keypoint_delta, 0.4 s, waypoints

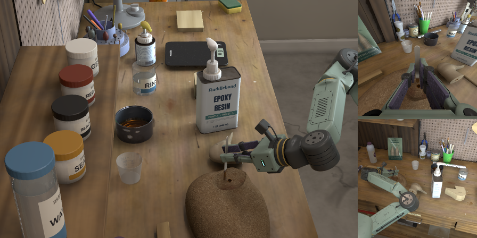R 120 932 1120, -75 45 48, 54 0 84, 8. Base. Camera 1980, 0 59 81, 100 0 0

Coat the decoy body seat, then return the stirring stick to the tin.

R508501482503500506494500492 B500500500
